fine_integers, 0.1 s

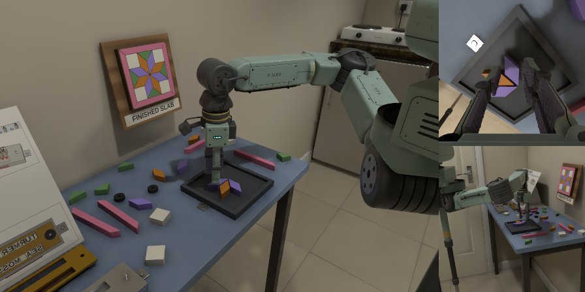R 593 123 59, 0 0 -100, 88 -48 0, 34. Base. Camera 69 488 486, 71 -51 -48, -58 -82 2
59297,12305,5892,27002,16009,20,3394,0,0,0

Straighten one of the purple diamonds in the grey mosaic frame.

59325,12401,5392,26985,16033,23,3395,-7,0,-2
